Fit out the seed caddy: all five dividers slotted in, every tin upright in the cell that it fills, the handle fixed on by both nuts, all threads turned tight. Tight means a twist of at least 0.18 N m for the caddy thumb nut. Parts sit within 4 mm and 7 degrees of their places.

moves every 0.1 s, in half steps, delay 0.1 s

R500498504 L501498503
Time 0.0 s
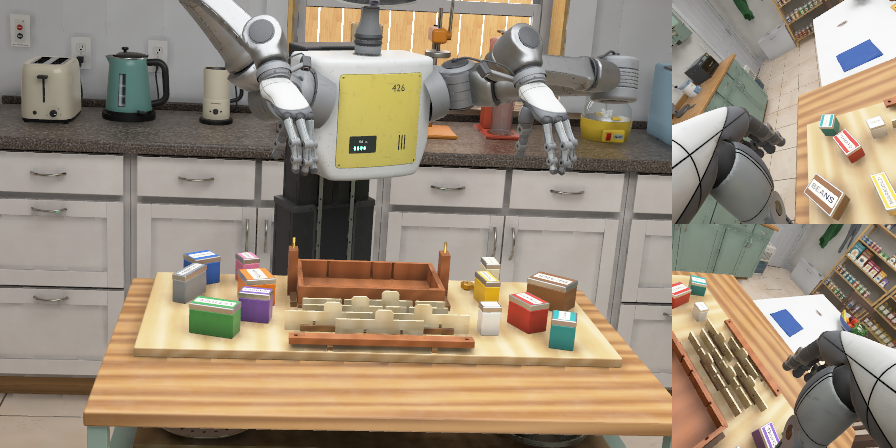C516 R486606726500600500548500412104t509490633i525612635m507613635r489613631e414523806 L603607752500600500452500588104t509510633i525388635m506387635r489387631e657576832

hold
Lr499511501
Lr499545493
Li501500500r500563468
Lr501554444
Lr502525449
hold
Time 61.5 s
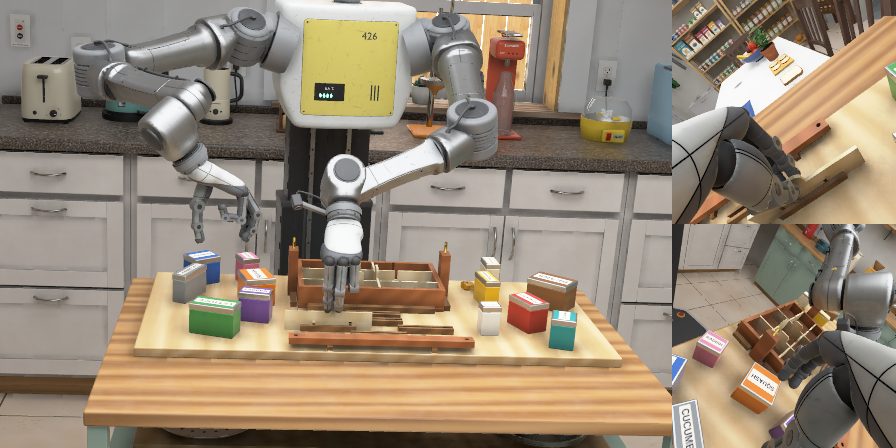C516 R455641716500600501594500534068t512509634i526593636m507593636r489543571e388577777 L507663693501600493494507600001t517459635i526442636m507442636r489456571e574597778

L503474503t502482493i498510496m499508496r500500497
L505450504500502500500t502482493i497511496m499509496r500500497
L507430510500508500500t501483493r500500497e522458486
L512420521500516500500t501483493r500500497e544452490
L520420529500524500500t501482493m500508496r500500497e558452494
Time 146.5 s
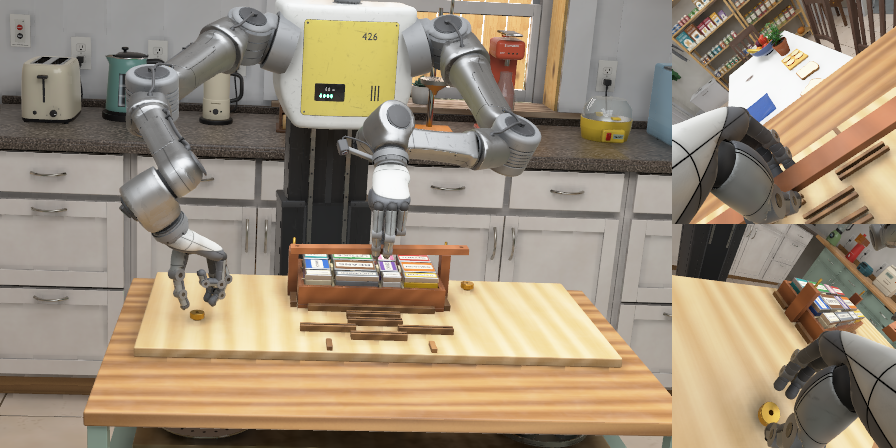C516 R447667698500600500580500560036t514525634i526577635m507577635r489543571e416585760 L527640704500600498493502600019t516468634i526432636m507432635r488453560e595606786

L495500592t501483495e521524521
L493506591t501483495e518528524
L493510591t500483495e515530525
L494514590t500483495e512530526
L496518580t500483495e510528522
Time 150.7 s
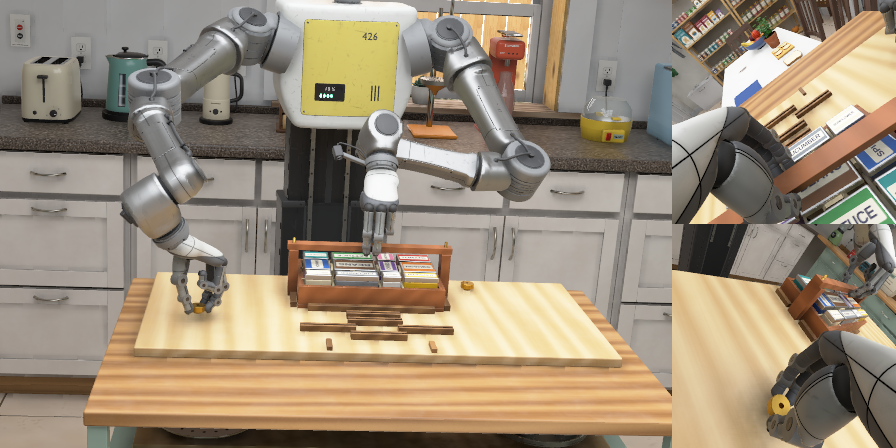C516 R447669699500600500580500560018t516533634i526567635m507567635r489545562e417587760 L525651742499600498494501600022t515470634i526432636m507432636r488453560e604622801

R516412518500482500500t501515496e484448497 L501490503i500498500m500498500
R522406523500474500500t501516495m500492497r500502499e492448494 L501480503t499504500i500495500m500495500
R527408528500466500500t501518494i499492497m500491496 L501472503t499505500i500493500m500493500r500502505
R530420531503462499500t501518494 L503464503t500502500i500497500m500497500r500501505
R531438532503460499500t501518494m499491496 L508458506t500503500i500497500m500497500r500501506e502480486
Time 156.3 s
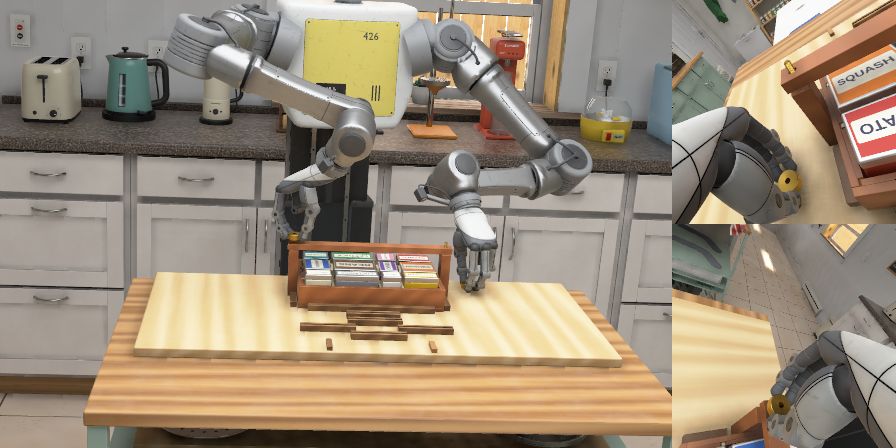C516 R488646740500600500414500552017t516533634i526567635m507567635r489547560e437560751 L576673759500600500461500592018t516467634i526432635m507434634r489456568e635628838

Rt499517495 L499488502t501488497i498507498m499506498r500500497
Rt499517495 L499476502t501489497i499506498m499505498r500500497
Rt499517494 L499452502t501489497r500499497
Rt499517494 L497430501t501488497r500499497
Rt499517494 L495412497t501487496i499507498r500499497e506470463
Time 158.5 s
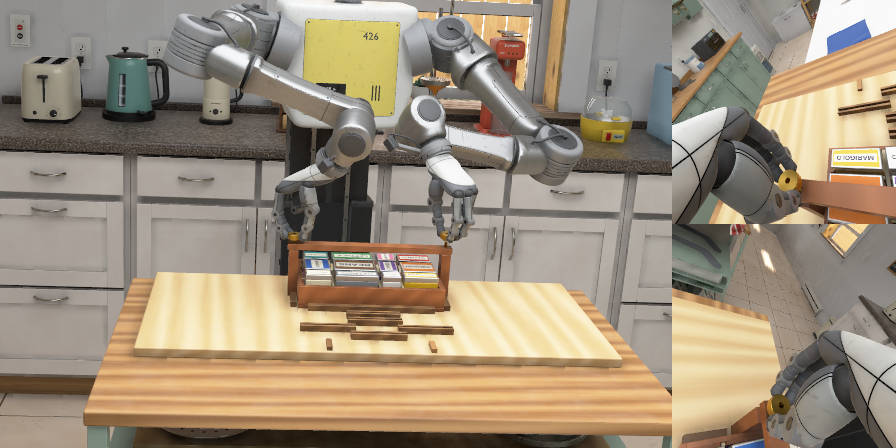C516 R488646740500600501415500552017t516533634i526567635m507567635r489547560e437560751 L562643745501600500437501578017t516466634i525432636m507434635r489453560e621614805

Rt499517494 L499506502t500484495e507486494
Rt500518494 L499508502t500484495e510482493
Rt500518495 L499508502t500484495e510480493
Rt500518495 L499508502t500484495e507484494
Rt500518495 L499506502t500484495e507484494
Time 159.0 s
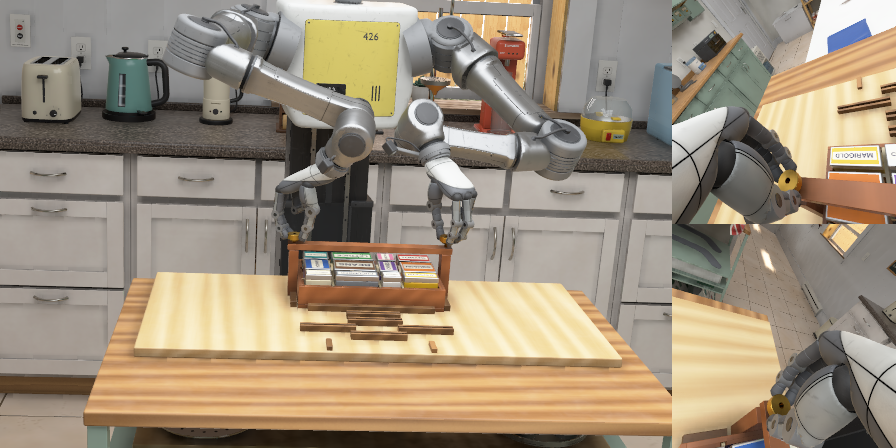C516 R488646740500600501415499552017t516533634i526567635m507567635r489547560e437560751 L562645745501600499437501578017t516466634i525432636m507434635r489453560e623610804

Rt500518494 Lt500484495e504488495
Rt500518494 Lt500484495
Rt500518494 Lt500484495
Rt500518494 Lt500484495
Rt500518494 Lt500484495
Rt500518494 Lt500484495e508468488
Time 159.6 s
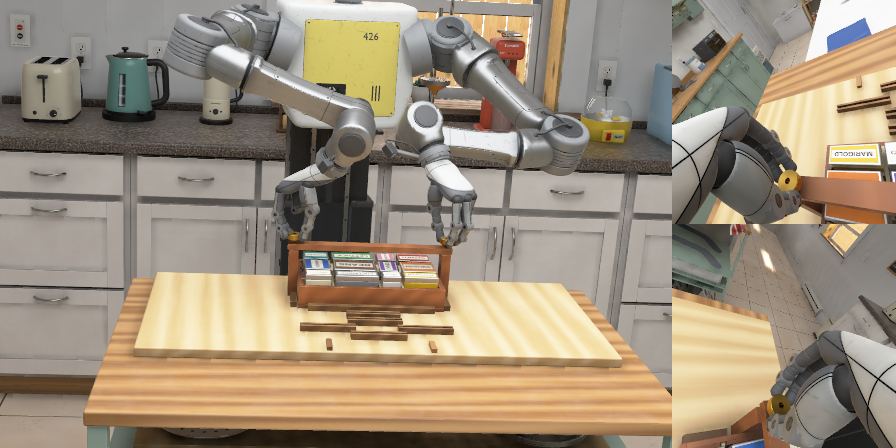C516 R488646740500600501415500552017t516533634i526567635m507567635r489547560e437560751 L562646745501600499437501578017t516467634i525432636m507434635r489453560e624608803

Rt500518494 L497500501500502500500t500484495e519426473
Rt500518494 Lt500484495e519400465
Rt500517494 Lt500484495e512394464
Rt500517494 Lt499484496e503396466
Rt500517495 Lt499484495e495394467
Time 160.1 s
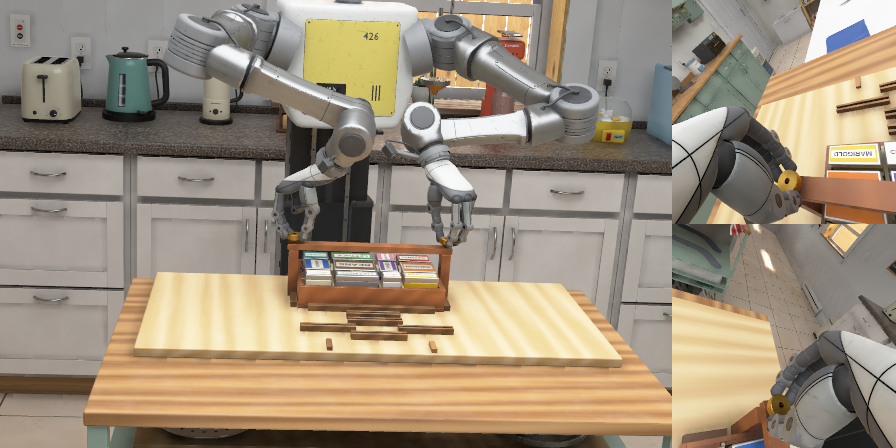C516 R488646740500600501415499552017t516533634i526567635m507567635r489547560e437560751 L562646745502600499438502578017t516467634i525432636m507434635r489453560e628590797

Rt500518495 Lt499484495e486396469
Rt500518495 Lt499484495e477396469
Rt500518495 L497500503t499484495
Rt500518494 Lt499484495i499509497e462398473
Rt500518494 Lt499484495e442380469
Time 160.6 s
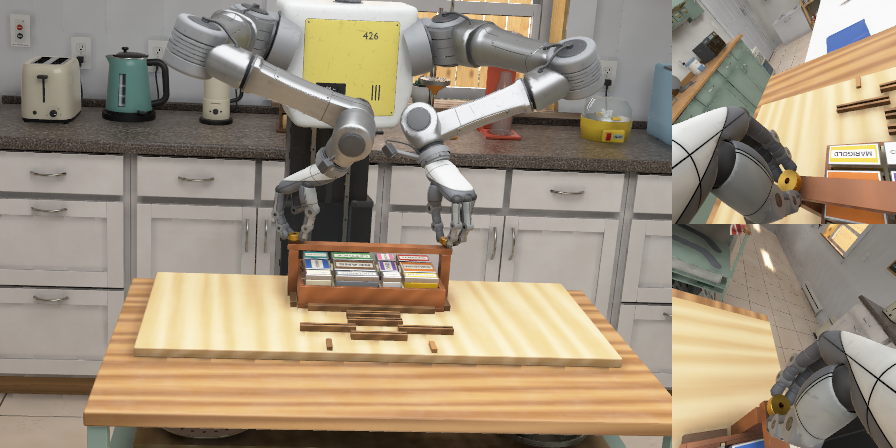C516 R488646740500600501415500552017t516533634i526567635m507567635r489547560e437560751 L562646745502600499437502578017t516467634i525432636m507434635r489453560e625565790

Rt500517494 Lt499484496e449404477
Rt500517494 Lt499484495
Rt500518495 Lt499484495
Rt500518495i498492498 Lt499484495
Rt500518495 Lt499484495
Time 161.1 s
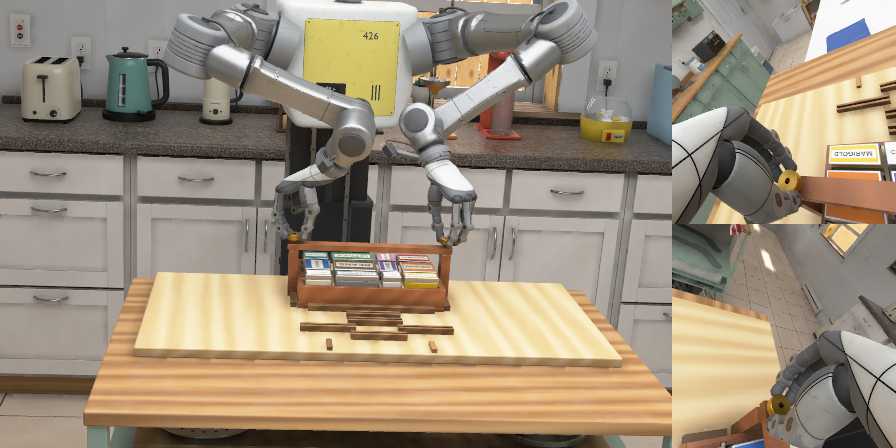C516 R488646740500600501415499552017t516533634i526567635m507567635r489547560e437560751 L562646745501600499437501578017t516467634i526433635m507434635r489453560e616547786

Rt500518494 Lt499484495
R499498502500516500500t500518494 L497500503500516500500t499484495
R499498502500538500500t500518494 L497500501500538500500t499484495e524494515
R499500502500562500500t500518494 L497500501500562500500t499484495
R499500502500582500500t500517494i498491497e479506503 L497498501500580500500t499484495e554492540
R499498502500592500500t500518494 L497498501502588501500t499484495
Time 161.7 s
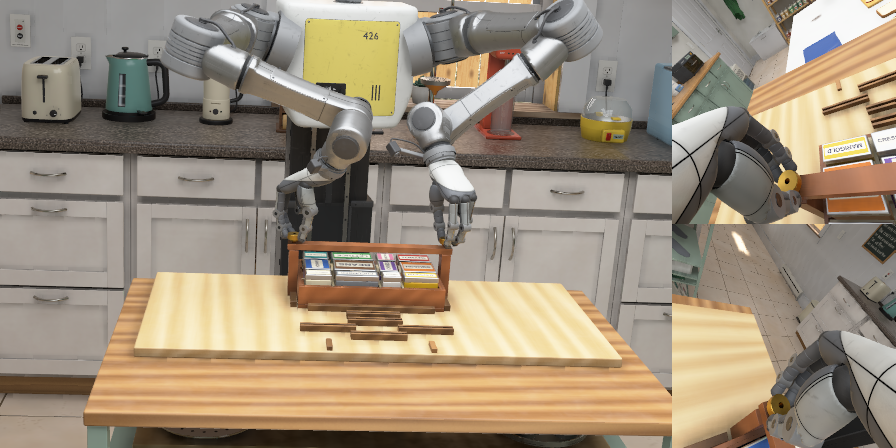C516 R488646740500600500430499571017t516533634i526567635m507567635r489547560e435561752 L562646745502600500457501590017t516467634i526433635m507434635r489453560e621545789

R499498502500596500500t500518494e460502510 L497498503502592501500t499484495e557488548
R499498502501596498500t500518495 L497498503499592502500t499484495
R498498504499594497500t500518495 L497500503499592502500t499484495
R498498504498592499500t500517495e437496522 L497500503502590501500t499483495
R498498504500594500500t500518494 L497498503502590501500t499483495m500507497
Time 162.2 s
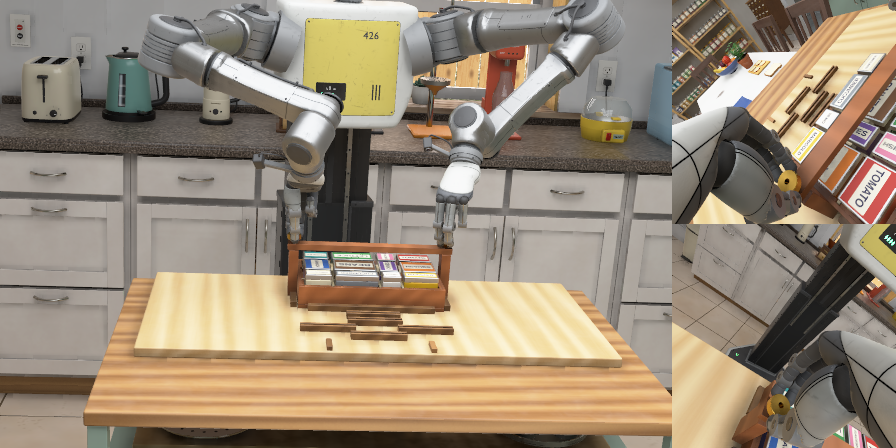C516 R488646740500600500507500600018t516533634i526567635m507567635r489547560e422561755 L562646745502600499536500593017t516467634i526433635m507434635r489453560e634542800

R497498501501594498500t500519494m499492497e434486529 L498498504503590503500t499483495
R499498502499594497500t500519494 L498498504503590503500t499483495
R498498504498594499500t500518494e438474535 L498498504502590501500t499483495
R498498504498592499500t500518494 L497498503502590501500t499483495e455502459
R499500502498586499500t500518494 L498498504502582501500t499483495e459520459
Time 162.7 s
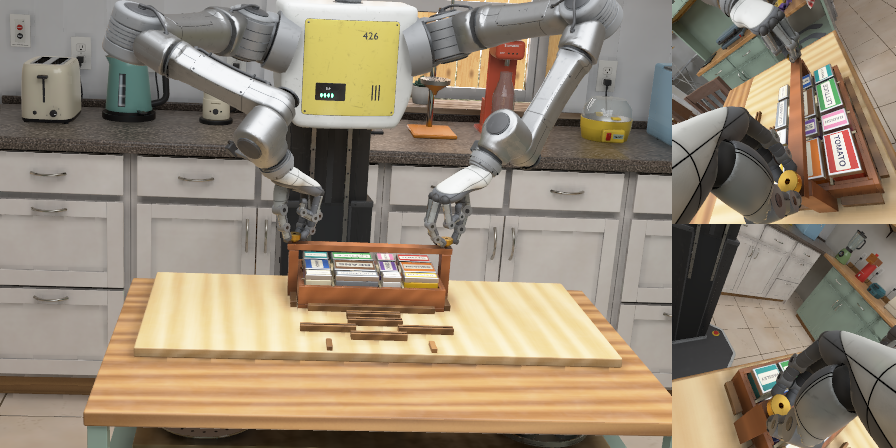C516 R488646740499600500575500567017t516533634i525567635m507566635r489547560e405555763 L562646745501600499589500545017t516467634i526433635m507434635r489453560e630537799

R499500502498576499500t500518494 L498498504502572501500t499483494e473534468
R497500501498568499500t500518494 L498498504503564499500t499483495e481544474
R499498502498558499500t499517494e503454508 L500500504503554499500t499483494
R501498503498546499500t499517495 L500500504503542499500t499483495e478530477
R502500505501538498500t499517495 L498498504503538499500t499484495
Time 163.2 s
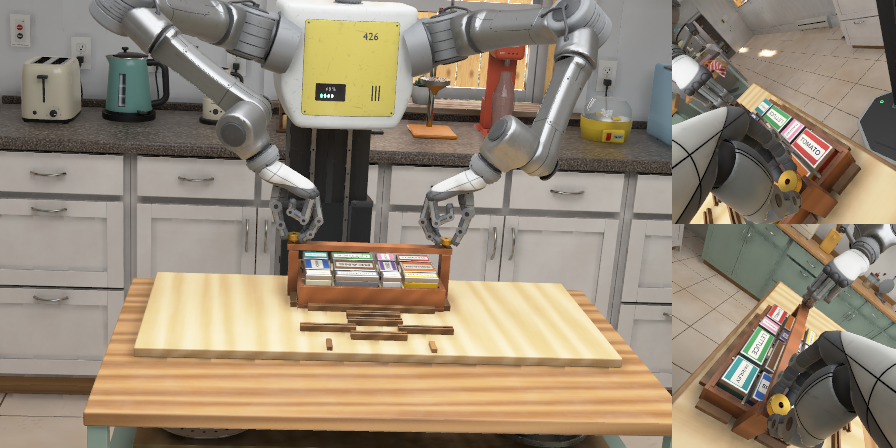C516 R487646739499600500600501497017t516533634i525567635m507567635r489547560e400542769 L562646745500600499597499475017t516467634i526433635m507434635r489453560e624543792

R501500507501538498500t499518494 L500498504502536501500t498484495
R499500506498544499500t499518494 L498498504500542500500t498484495
R499500506497564501500t499518494 L500498504500560500500t498483495
R500500504499584502500t499518494 L500498504501578498500t498483495
R499498502498596499500t499518494e495586506 L499498502501588498500t498484495e433532460
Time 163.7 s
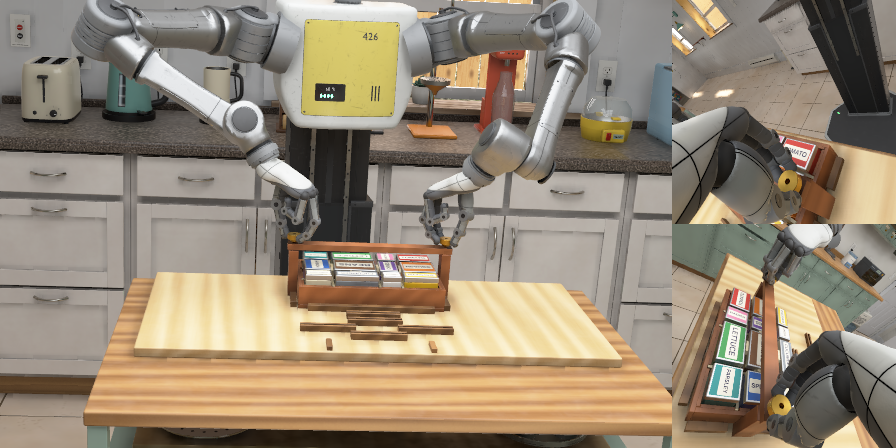C516 R488646740500600501593501464017t516533634i525567635m507567635r489547560e388559775 L561646745500600500583500444017t516467634i526433635m507434635r489453560e617547786

R499498502498596499500t499517494 L499498502501590498500t498483495
R502500501497596501500t499517494 L501498503500590500500t498483495
R502500501499596502500t499517494e558560461 L501498503500590500500t498483495m499507497
R501498503499596502500t499518495 L501498503499590497500t498483495
R501498503499594502500t499518495e581548454 L500498500499588497500t498483495
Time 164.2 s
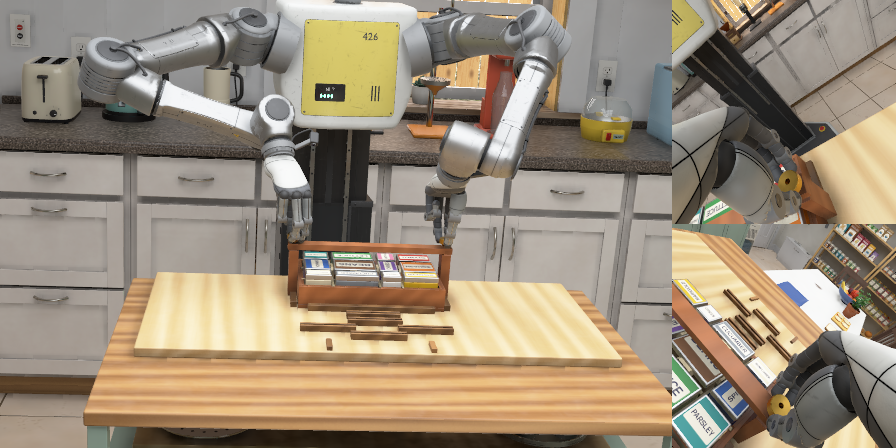C516 R488646740501600501527500404017t516533634i525567635m507566635r489547560e393578773 L561646745499600500510500400017t516467634i526433635m507434635r489453560e601550778

R501498503499594502500t499518495 L500498500499590497500t498484495
R501498503500592504500t499513496i499494498m500495498e589528455 L501500503501586498500t499489497i499506498m500505498
R501500503500578504500t500504499i500499500m500498500e579496457 L501498503498574499500t500497499i500502499m500502499
R501498503500558504500t500500499i500501500m500501500e561474464 L502498501498556499500t500501500i500499500m500499500
R501498503501532503500 L499498502500532500500
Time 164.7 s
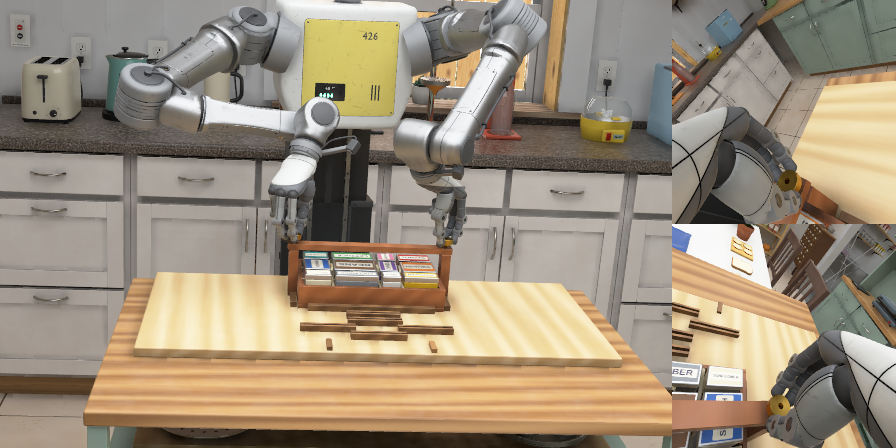C516 R487646740501600500449500414018t516532634i525567635m507566635r489547560e412586762 L561646745500600500438500421018t516467634i526432635m506434635r489453560e588545775

Rt500500499i500501500m500501500 L499498502t500501500i500499500m500499500
Ri500501500m500501500 Lt500501500i500499500m500499500
Rt500497500i500504500m500504500 Lt499503500i500497500m500497500
Li500497500m500497500
Lt500501500m500497500
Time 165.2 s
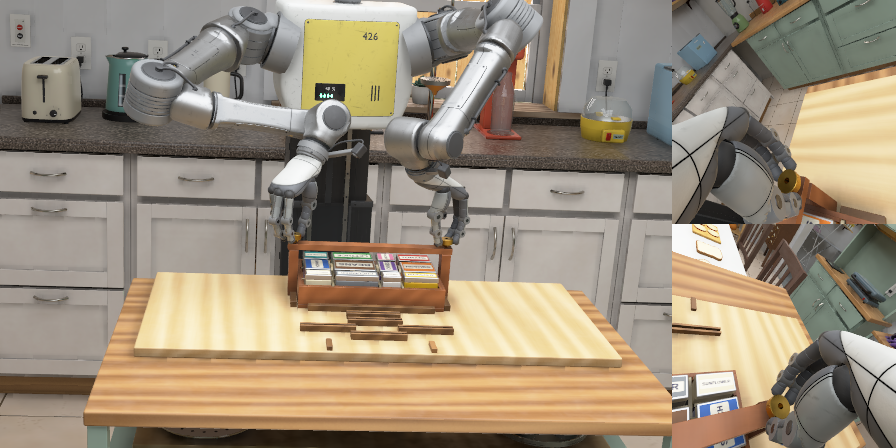C516 R487646740500600500437500422023t515530633i526569635m507569636r489547560e416584760 L561646745500600501428501431023t515470634i526430635m506431635r489453560e587543775

R504498502m500502500r500498504 L503500503m500497500r500501503
R504498502500502500500t500500501m500502500r500499505 Lt500501500r500503507
Rr500499506 Lt500501500r500503507
R503498503500500500500i500501500r500499506 Lm501500500r500502507
Rr500499505
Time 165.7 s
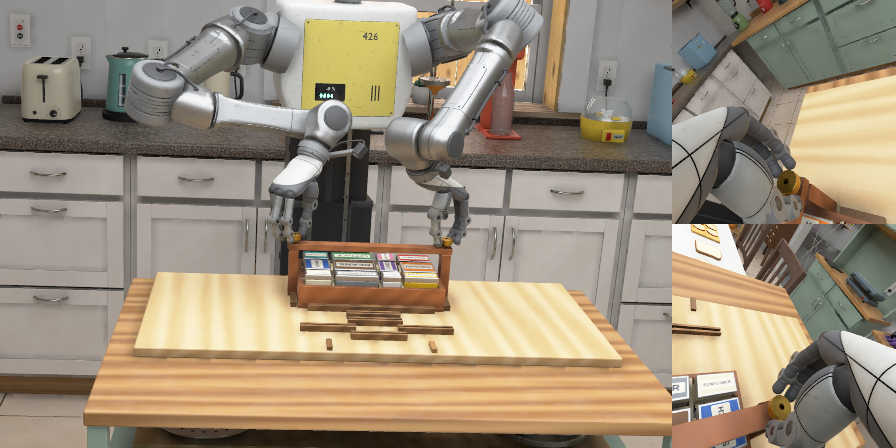C516 R488646740500600500437500422029t515528634i526572635m507573635r489546565e417584760 L562646745500600501428501431028t515471634i526427635m506427635r489456566e587543775

Rr500498504 Lr500500503
Re506472492
Re515436483 Lr500500501
Re518416480 L503498503
Re526414481
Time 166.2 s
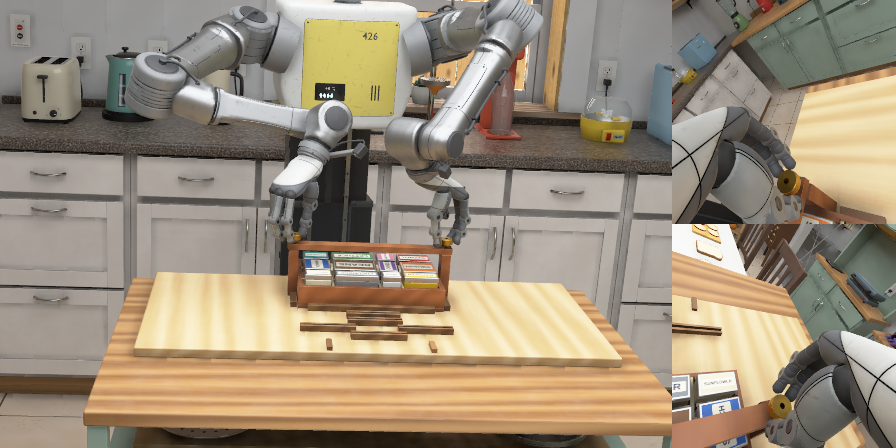C516 R488646740500600500437500422029t515528634i526573635m507573636r489543571e418578758 L561646745500600501428501431028t515472634i526427635m507427635r489456571e587543775

Re530412483
Re539410487
Re540410490
Re549416494
Re541436497
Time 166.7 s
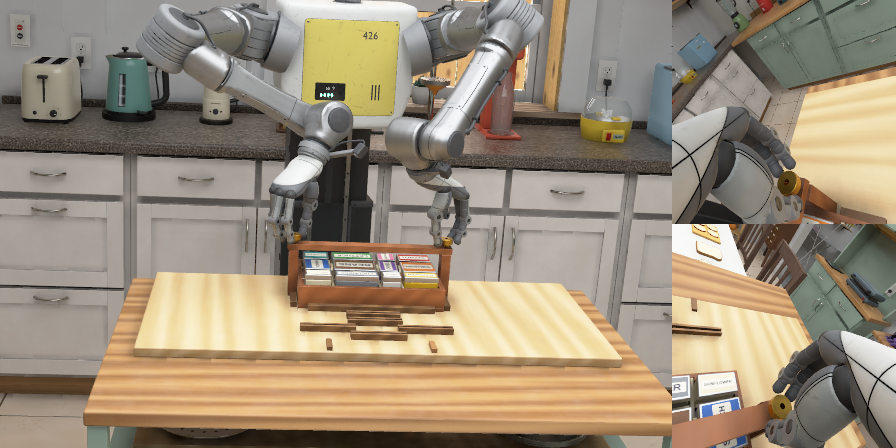C516 R488646740500600500437500422029t515528634i526573635m507573636r489543571e426555754 L562646745500600501428501431028t515472634i526427635m507427635r489456571e587543775

hold
hold
hold
R499498502500496500500 L499498502498496499500
R499498502500474500500 L501498503498474499500
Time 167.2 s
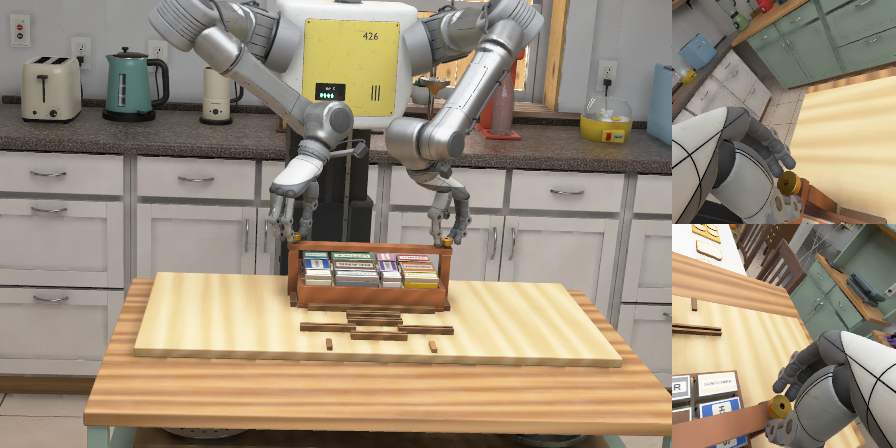C516 R488646740500600500437500422029t515528634i526573635m507573636r489543571e431547754 L562646745500600501428500431028t515472634i526427635m507427635r489456571e587543775

R501498503500446500500e465492510 L501498503500446500500e513526500
R501498503500418500500 L501498503500416500500
R501498503500396500500e412488532 L501500503499396502500
R498498504501386498500 L501500503499386502500
R500498504499384497500e387504554 L503498503499384502500e573526518
